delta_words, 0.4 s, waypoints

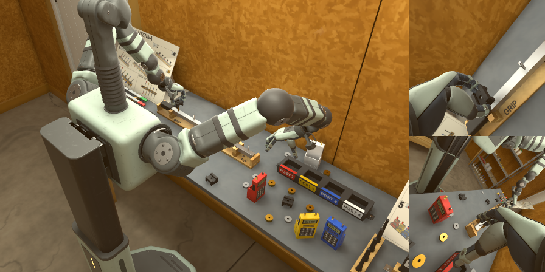R 253 859 917, 0 100 1, -91 0 41, 81, tips 13 -10 103, 18 89 104, 3 90 105, -11 90 102. L -135 928 1325, -2 100 2, -69 0 -73, 32, tips 13 -17 104, 20 -61 105, 5 -61 105, -9 -36 47. Base. Camera 1031, -1 65 76, 100 2 0

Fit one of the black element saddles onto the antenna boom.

R left 1 L left 1 down 16 tipaway 0 close 15t501490498i500506499m500506498r500500500 B500500500
